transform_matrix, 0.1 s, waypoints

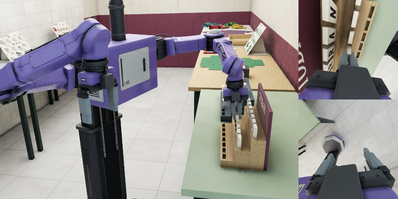R 328 -408 330, 0 0 -100, 0 -100 0, 94. L 510 182 140, 14 -1 -99, -91 -39 -12, 11. Base. Camera 908 -959 648, -56 75 -34, 81 58 -4
right matrix: 1.000 0.000 0.000 0.328 0.000 -1.000 0.000 -0.408 0.000 0.000 -1.000 0.330; gripper: 0.094
left matrix: 0.388 -0.912 0.135 0.510 -0.920 -0.392 -0.008 0.182 0.061 -0.121 -0.991 0.140; gripper: 0.011
base: 0.000 0.000 0.000

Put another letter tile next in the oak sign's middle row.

right matrix: 1.000 0.000 0.001 0.328 0.000 -1.000 0.000 -0.408 0.001 0.000 -1.000 0.330
left matrix: 0.388 -0.910 0.144 0.511 -0.919 -0.394 -0.012 0.178 0.067 -0.127 -0.990 0.131; gripper: 0.000
